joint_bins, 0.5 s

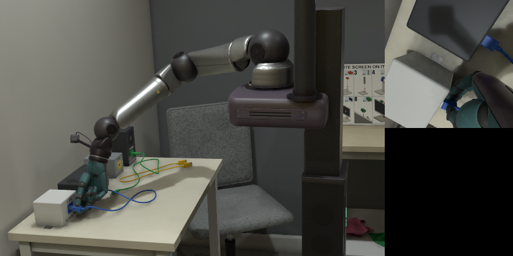R joints 25 101 66 80 93 -38 -35, 579 267 54, 11 90 -42, 7 -43 -90, 5, tips 11 53 118, 21 73 127, 7 73 127, -9 33 68, -20 33 62. Torso joints 844. Base. Camera -226 1430 615, 34 -91 -25, -94 -33 -5

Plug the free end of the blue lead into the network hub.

126 129 130 124 131 126 124 0 138 139 121 128 128 128 127 133 130 128 128 128 128 128 128 128 128 128 128
